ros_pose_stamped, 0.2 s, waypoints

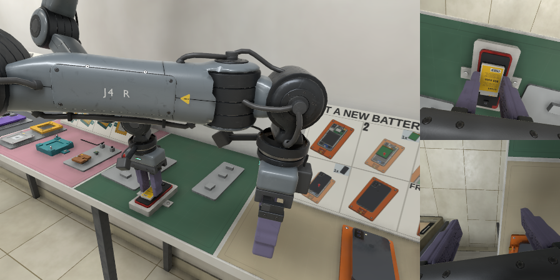R 460 -180 180, -1 0 -100, 22 98 0, 94. L 205 69 46, 9 4 -100, -90 43 -7, 33. Base. Camera 366 -497 470, -1 90 -43, 100 4 6
right_pose: {position: {x: 0.4598, y: -0.1802, z: 0.1800}, orientation: {x: -0.111, y: -0.994, z: 0.001, w: 0.003}}
right_gripper: {position: 0.0940}
left_pose: {position: {x: 0.2051, y: 0.0690, z: 0.0460}, orientation: {x: -0.534, y: 0.844, z: -0.010, w: 0.049}}
left_gripper: {position: 0.0330}
base: {forward: 0.0000, left: 0.0000, turn_left: 0.000}

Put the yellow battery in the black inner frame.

right_pose: {position: {x: 0.4598, y: -0.1799, z: 0.1801}, orientation: {x: -0.110, y: -0.994, z: 0.001, w: 0.002}}
left_pose: {position: {x: 0.2045, y: 0.0693, z: 0.0414}, orientation: {x: -0.534, y: 0.844, z: -0.010, w: 0.049}}
left_gripper: {position: 0.0272}
base: {forward: -0.0002, left: 0.0004, turn_left: 0.000}
